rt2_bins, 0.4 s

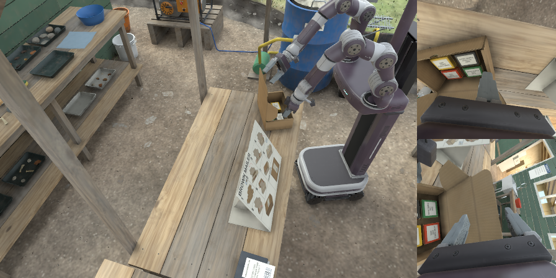R 547 -25 279, 76 50 -42, 48 1 88, 80. L 475 117 116, 32 -13 -94, 38 93 0, 0. Base. Camera 874 1232 1288, 2 -65 -76, -99 7 -8

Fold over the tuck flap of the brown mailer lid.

0 135 127 125 127 130 128 39 128 128 121 128 128 128 255 128 128 128
